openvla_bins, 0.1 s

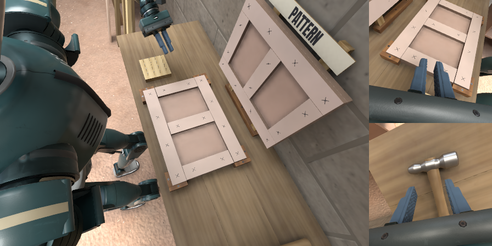R 140 398 453, -28 45 85, -18 -89 42, 48. L -62 -277 663, 44 86 25, -82 50 -28, 13. Base. Camera 646, 5 -43 -90

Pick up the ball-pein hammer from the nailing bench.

130 129 137 129 131 124 112 128 128 128 128 128 128 31 128 128 128
